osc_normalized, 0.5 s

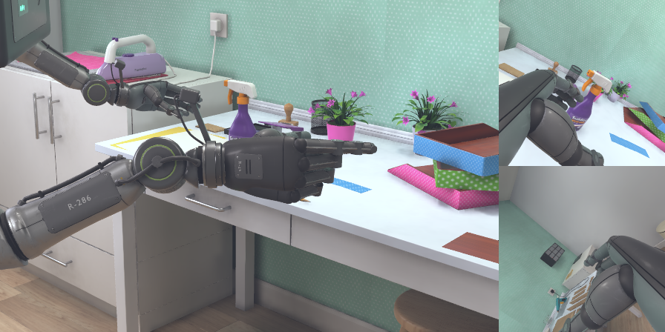R 631 -332 362, 82 57 -3, 57 -81 10, 82, tips 18 -13 147, 18 121 149, 7 52 88, -12 48 79, -25 46 71. L 375 718 169, 86 -35 -37, -42 -90 -11, 93, tips 18 0 148, 25 -111 149, 5 -111 149, -15 -112 145, -33 -113 127. Camera 474 -1468 681, 3 95 -30, 100 -3 1

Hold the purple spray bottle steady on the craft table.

[0.000, 0.000, 0.000, 0.000, 0.000, 0.000, -0.43, 0.000, 0.000, 0.000, 0.000, 0.000, 0.000, 0.000, 0.000, 0.000, 0.000, 0.000, 0.000, 0.000, 0.000, 0.000, 0.225, 0.512, -0.295, -0.110, 0.083, 0.106, -0.64, 0.000, 0.000, 0.000, 0.000, 0.000, 0.000, 0.000, 0.000, 0.000, 0.000, 0.000, 0.000, 0.000, 0.000, 0.000]
